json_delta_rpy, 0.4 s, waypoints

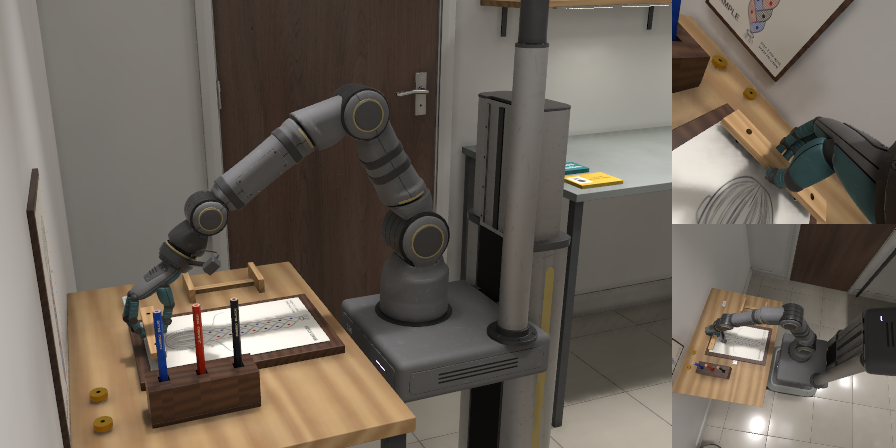R 555 18 52, 0 0 -100, 100 1 0, 20, tips 13 23 104, 18 56 105, 3 57 105. Base. Camera 639 1172 613, -32 -89 -32, -94 34 -1

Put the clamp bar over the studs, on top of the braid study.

{"arm": {"position": {"x": -0.1, "y": 0.5, "z": -17.0}, "grip": 0.07, "thumb": {"thumb_x": 0.0, "thumb_y": 2.0, "thumb_z": 0.0}, "index": {"index_x": 0.0, "index_y": -1.0, "index_z": 0.0}, "middle": {"middle_x": 0.0, "middle_y": -1.0, "middle_z": 0.0}}}
